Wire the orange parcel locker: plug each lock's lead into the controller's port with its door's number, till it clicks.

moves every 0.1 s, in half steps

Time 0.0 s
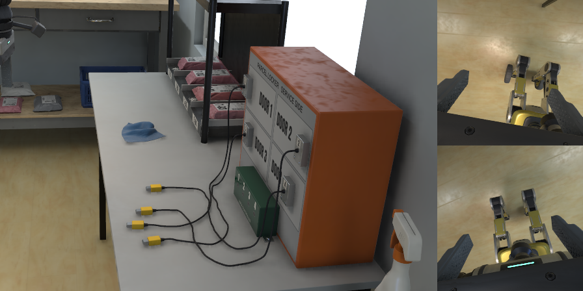C524 R387616496500600500508500400110e375580428 L390616562500600500508500400110e334587599

hold
B504500497
B514500488
B528499477
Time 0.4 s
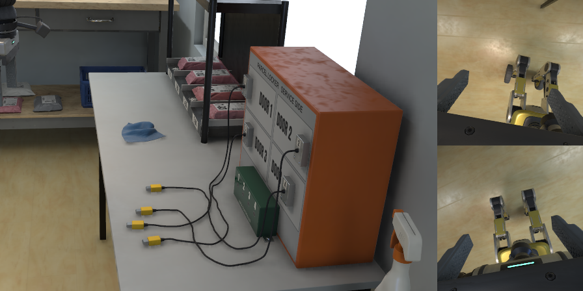C524 R391615495500600500506500400110e376580427 L395616561500600500506500400110e338587599

L506502499 B542499466
B552498458
B559498452
R501500498 B561497450
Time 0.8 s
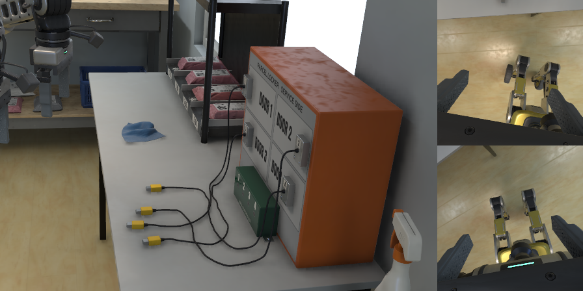C524 R414616486500600500493500400110e389580421 L427616551500600500493500400110e372587596

B559497451
B554498455
B546498462
B535499471
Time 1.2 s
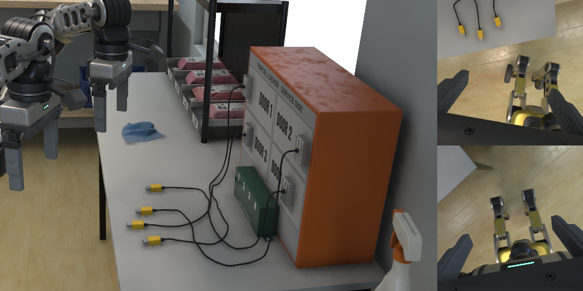C524 R433616475500600500481500402110e402580412 L454616538499600500481500402110e409587588

B522499482
L496498502
hold
hold
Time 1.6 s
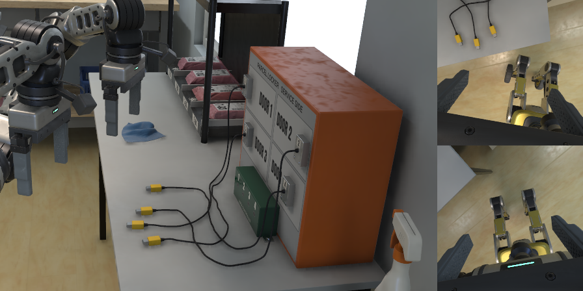C524 R438616471500600500478500402110e405580410 L460616534500600500478500402110e418587586

hold
hold
hold
L501502503500498500460
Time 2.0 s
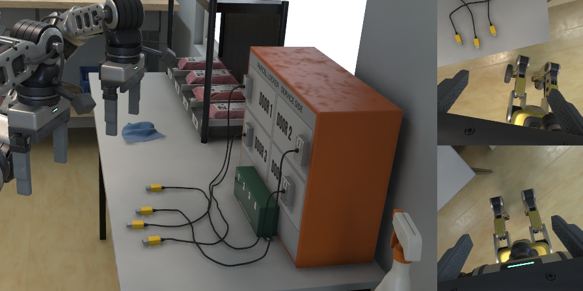C524 R437616471500600500478500402110e405580410 L460616534500600500478500402110e417587586

L504516512500492500460
L507534526499484497460
L510550540499474497460
L511560550499464497461
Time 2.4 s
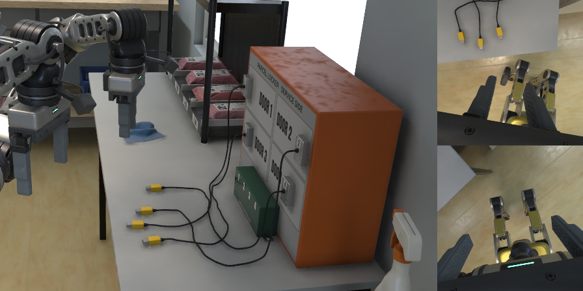C524 R437616471500600500478500402110e405580410 L462624540501600500494500400029e416592591

L514566556500452496500
L515568557502440494500
L515564555502430494500
L514558552503422492500
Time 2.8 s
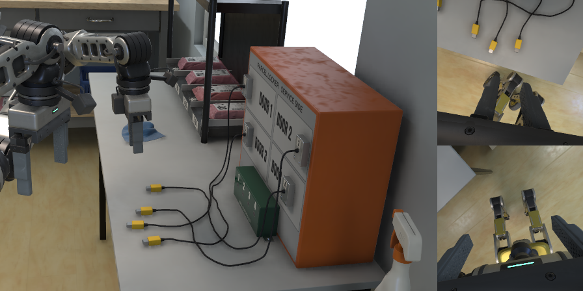C524 R437616471500600500478500402110e405580410 L465639552505600502539500408029e413601600

L512550548505418492500
L510546544504416493500
L509542541506414494500
L508538539508414495500
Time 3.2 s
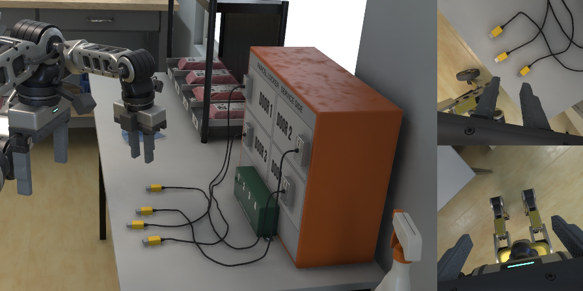C524 R437616472500600500478500402110e405580410 L467649562506599510586500449029e410606604

L506534535509414497500
L506534532508412498500
L504532531508412498500
L504532531508412498500
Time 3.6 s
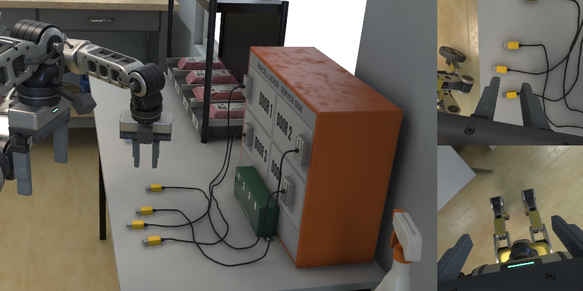C524 R437616471500600500478500402110e405580410 L468656569498598518599500512029e410603602

L502530530509412501500
L502530527508414503500
L501532524507414504500
L501532524506412506500
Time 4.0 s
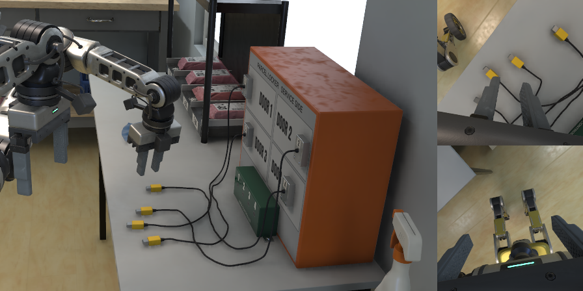C524 R437616471500600500478500402110e405580410 L468663575483597517571500570029e414599598

L501534524506412506500
L501536524506414506500
L502540523503414507500
L505542522500416507500
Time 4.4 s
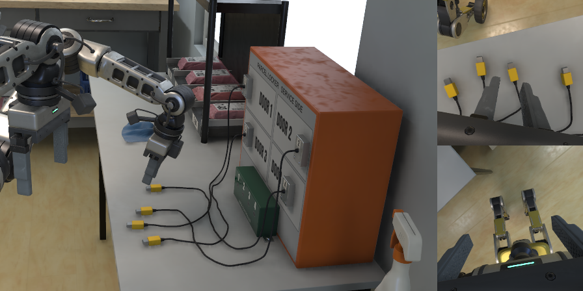C524 R437616471500600500478500402110e405580410 L469671580470595504514500599029e418599597

L504546519500424507500
L504546517500436507500
L502540511500458504500
L503532507500478500500
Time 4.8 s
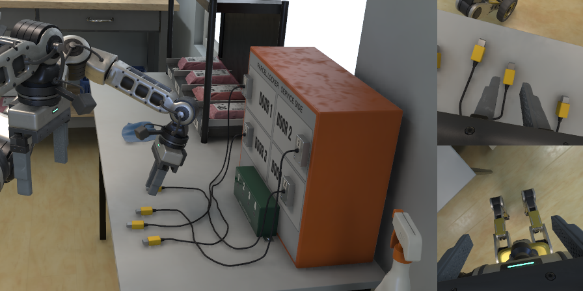C524 R437616472500600500478500402110e405580410 L469680583467594491474500596029e421603598

L502516501
L500504500500498500500
hold
hold
L497514498
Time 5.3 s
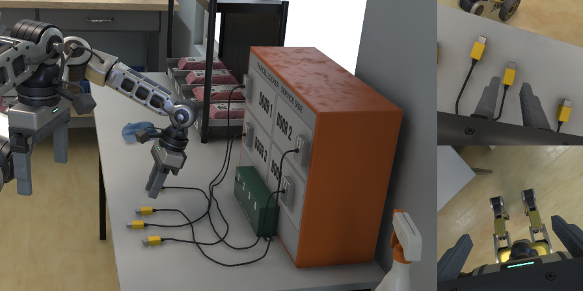C524 R437616471500600500478500402110e405580410 L470681583467594490471500596029e421604599

L494526498500498500500
L492538497
L494540498500498500500
L498536499
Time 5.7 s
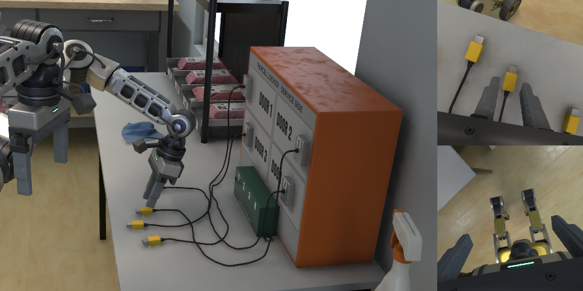C524 R437616471500600500478500402110e405580410 L468687583467594490470500595029e422607600

L500530500
L500522500
L500514500
hold
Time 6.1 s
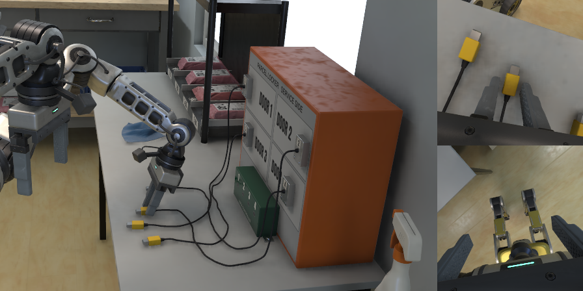C524 R437616471500600500478500402110e405580410 L468693583467594490470500595029e423609600

hold
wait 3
L497500501
hold
hold
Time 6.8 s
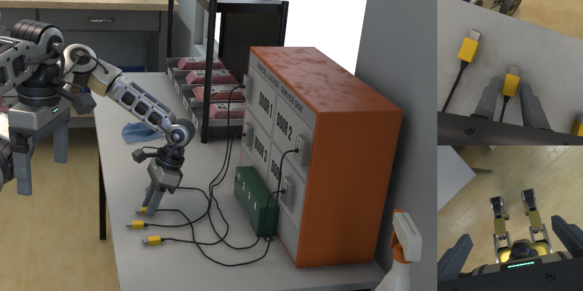C524 R437616471500600500478500402110e405580410 L468694583467594490470500595029e423609601

hold
L500500500500500500471
hold
hold
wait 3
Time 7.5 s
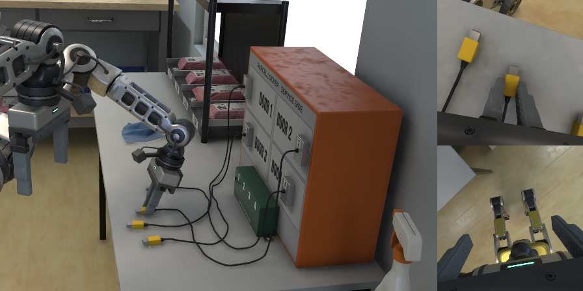C524 R437616471500600500478500402110e405580410 L468694583467594490470500595017e423609601

L503478499
L509456501500504500500
L517442506500528500500
L527444510500556500500
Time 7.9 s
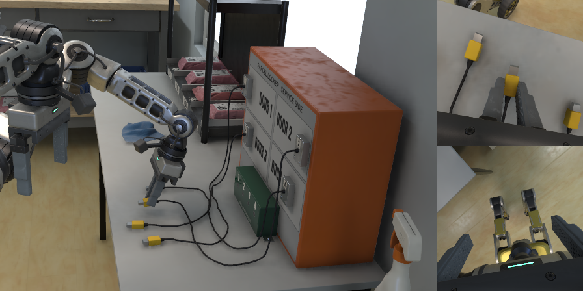C524 R437616471500600500478500402110e405580410 L470686583467594492478500598017e423606599

L535456513500576500500
L538470515500586500500
L535480516500590500500
L535486513500590500500
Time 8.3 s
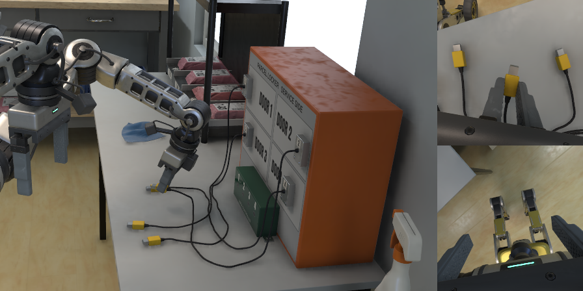C524 R437616471500600500478500402110e405580410 L477678586468594513538500592017e428604595

L533490512500592500500
L533494512500592500500
L534494510501592498500
L533496507500592500500
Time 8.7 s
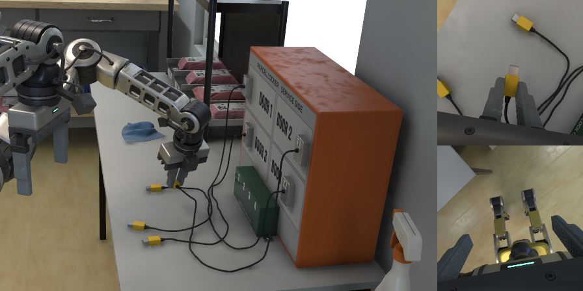C524 R437616471500600500478500402110e405580410 L485677589484594530588500547017e428604595

L533498507500592500500
L533498507500590500500
L534500506500590500500
L536500504500592500500
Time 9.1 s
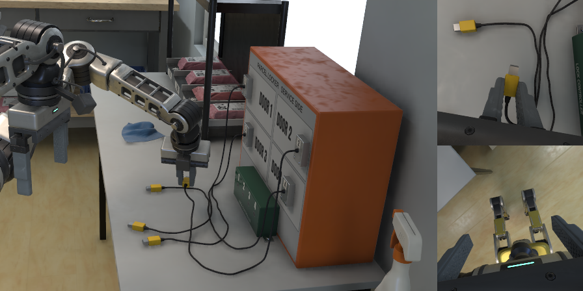C524 R437616471500600500478500402110e405580410 L492676590507594534598500481017e424607599

L537502502500592500500
L538504501500592500500
L544506502502590501500
L548510503502588501500
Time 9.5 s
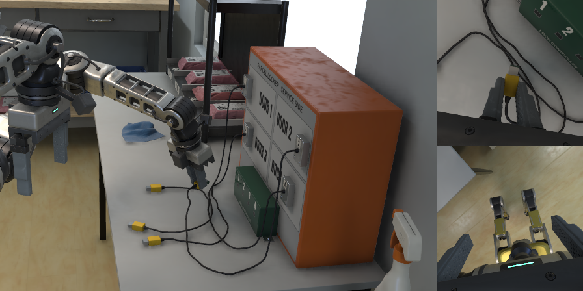C524 R437616471500600500478500402110e405580410 L501677591526594522564500424017e420615605

L550518504500576500500
L551522506500560500500
L543524507501534498500
L533520504501514498500
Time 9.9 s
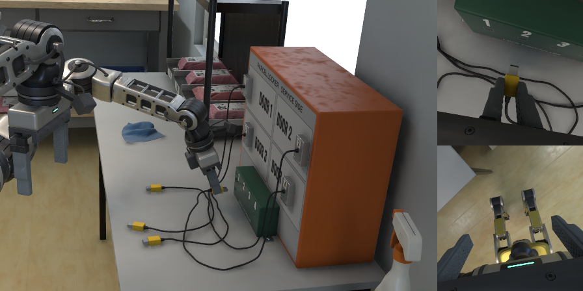C524 R437616471500600500478500402110e405580410 L511682592533594509526500403017e424618605

L517512504
L506504502500500500500
L500500500
hold
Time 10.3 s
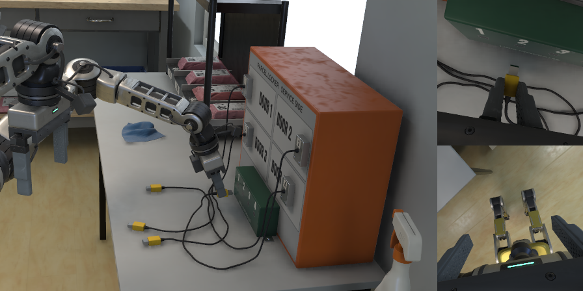C524 R437616471500600500478500402110e405580410 L513683592534594508525500403017e426618603

L500500500
L513504501
L527508503
L527506503
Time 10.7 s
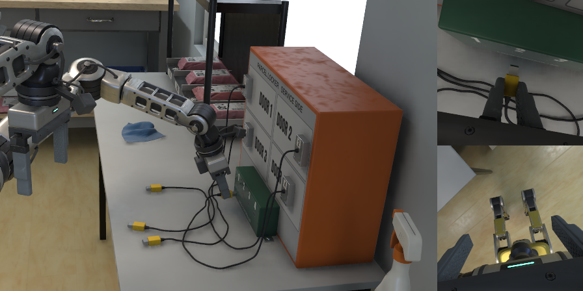C524 R437616471500600500478500402110e405580410 L517684593533594509525500403017e428617602

L518502505
L516498505
L517500504
L518500505
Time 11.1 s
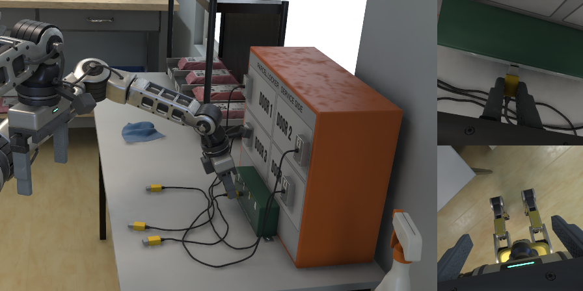C524 R437616471500600500478500402110e405580410 L520684594533594508525500403017e432616599

L520500506
L525498506
L529498507
L526498507
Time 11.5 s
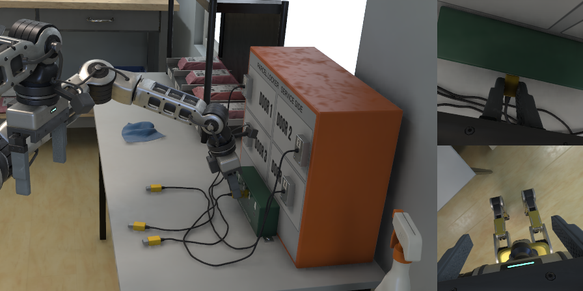C524 R437616471500600500478500402110e405580410 L523684595531595508525500403017e436616596

L523498505
hold
L517498504
L506498502
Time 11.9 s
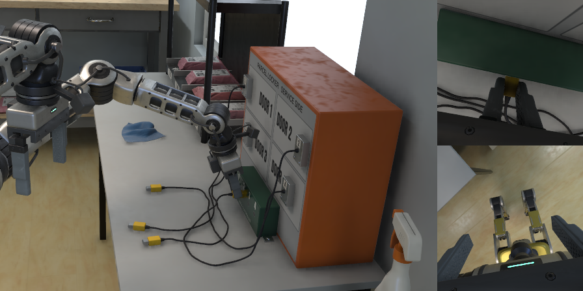C524 R437616471500600500478500402110e405580410 L523684595531595508525500403017e437616596

L494498498
L492498497
hold
hold
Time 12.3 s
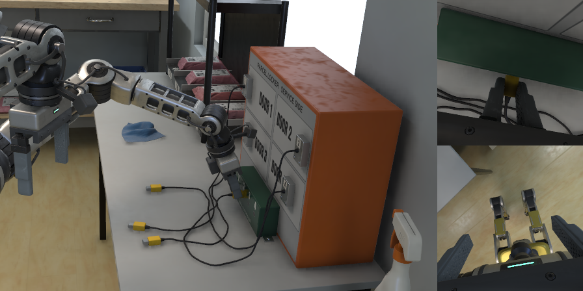C524 R438616472500600500478500402110e405580410 L523685595534594509525500403017e435616598

L495498497499502502512
hold
L496494500500500500500
L492482502
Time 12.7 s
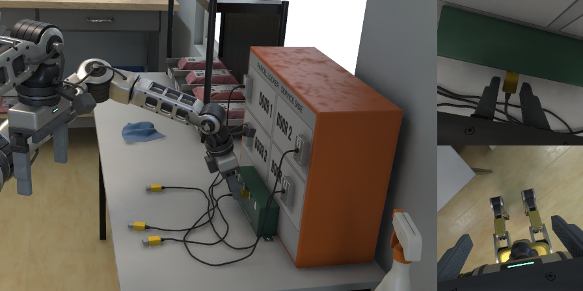C524 R437616471500600500478500402110e405580410 L522684594534594508524500403029e434616598

L482466505500496500500
L466458512500478500500
L448460521500458500500
L440470526499436502500
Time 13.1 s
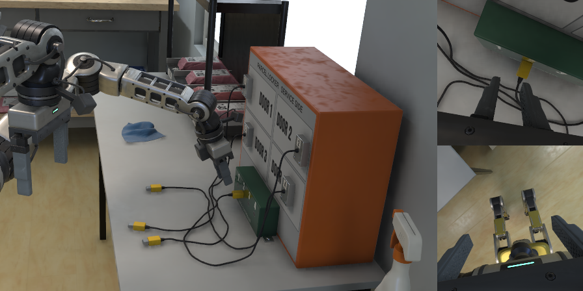C524 R437616471500600500478500402110e405580410 L514675597531594515545500410029e427614601

L440482530499422502500e474486507
L444490528500414500500
L448496526500412500500
L453500525500412500500
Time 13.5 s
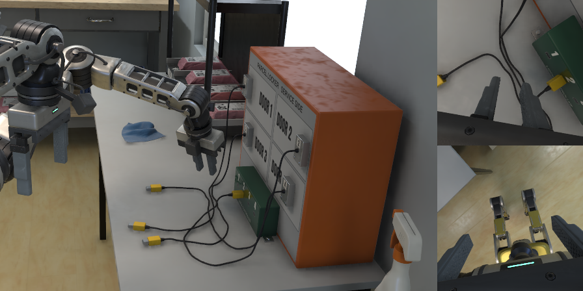C524 R437616471500600500478500402110e405580410 L502673603516594530589499454029e423610601

L454502523499410502500
L456504520499410502500
L457504515500410500500
L458506513500412500500
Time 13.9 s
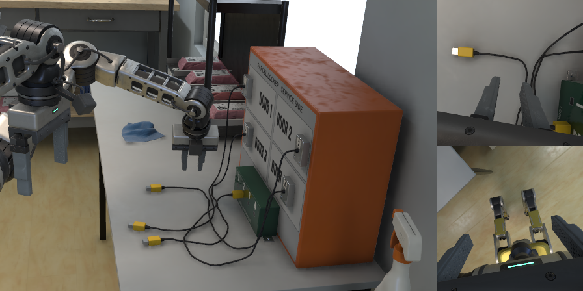C524 R437616471500600500478500402110e405580410 L492674607494594533598500520029e426606598

L460506515500412500500
L458508513500412500500
L459508512500412500500
L460510510500410500500
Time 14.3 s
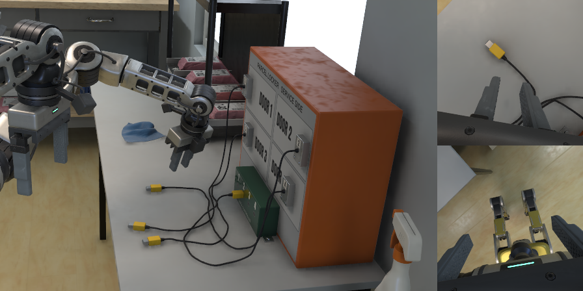C524 R437616471500600500478500402110e405580410 L485675610476594524572500570029e428606597

L460514510500410500500
L457516511500412500500
L459518512500414500500
L462520511500422500500
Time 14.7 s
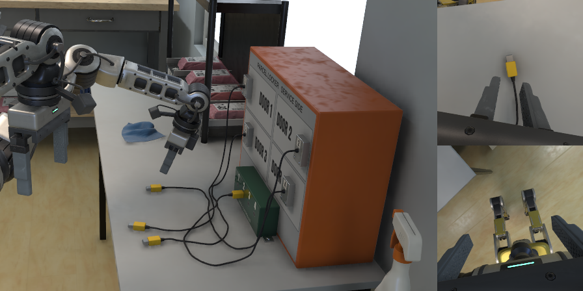C524 R437616471500600500478500402110e405580410 L476678612466594505513500599029e425609600

L467524510500434500500
L477524506500454500500
L486522503500470500500
L494514501500486500500
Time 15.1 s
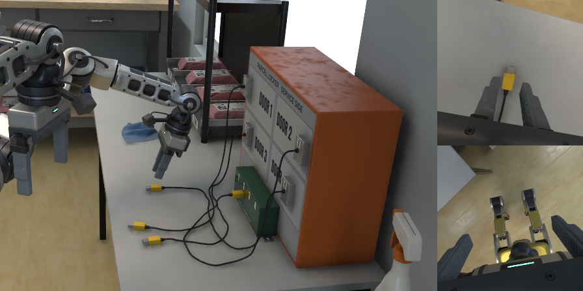C524 R437616471500600500478500402110e405580410 L470684614467594491474500597029e421612603

hold
hold
hold
L501516498500498500500
L501534498500496500500
